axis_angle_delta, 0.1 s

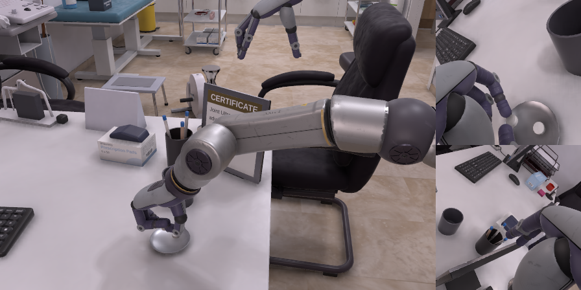R 547 -240 1055, 0 0 -100, 100 0 0, 106, tips 16 -12 136, 28 115 137, 5 116 138, -18 116 134. L 763 55 771, -3 2 -100, -93 36 3, 0, tips 17 -37 113, 24 -62 115, 5 -33 90, -11 -29 80. Camera 627 665 1323, 4 -87 -49, -100 -4 0

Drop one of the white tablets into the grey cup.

left position: -0.2 -2.6 2.9; rotation: -0.32 -0.60 -0.73 3.8; thumb: 0.0 0.0 0.0; index: 0.0 0.2 -0.2; middle: 0.0 0.0 0.1; ring: 0.0 0.0 0.0
